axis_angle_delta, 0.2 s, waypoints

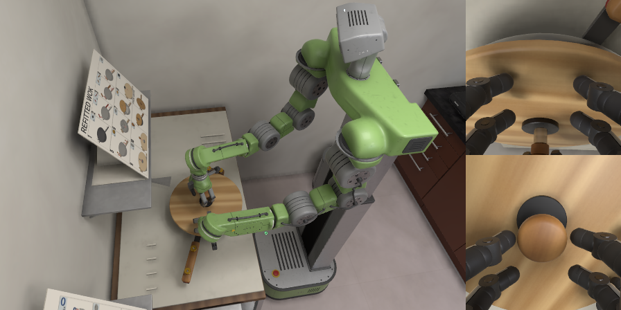R 523 5 171, 0 1 -100, -47 88 1, 46, tips 18 -31 147, 18 31 147, -18 31 146, -18 -31 146. L 506 109 135, 1 -52 -86, 100 3 -1, 50, tips 18 33 146, 18 -34 147, -18 -33 147, -18 33 147. Base. Camera 539 723 1327, -12 -62 -78, -99 16 2

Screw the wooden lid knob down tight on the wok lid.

right position: -1.3 0.8 0.0; rotation: 0.00 -0.01 1.00 52.1; gripper: 4.6; thumb: 0.0 0.0 0.0; index: 0.0 0.0 0.0; middle: 0.0 0.0 0.0; ring: 0.0 0.0 0.0
left position: -0.2 0.0 -0.6; rotation: 0.05 -0.91 -0.40 0.6; gripper: 5.3; thumb: 0.1 0.0 0.0; index: 0.0 -0.2 0.2; middle: 0.0 0.0 0.0; ring: 0.0 0.0 0.0
base: 0.0 0.0 0.0
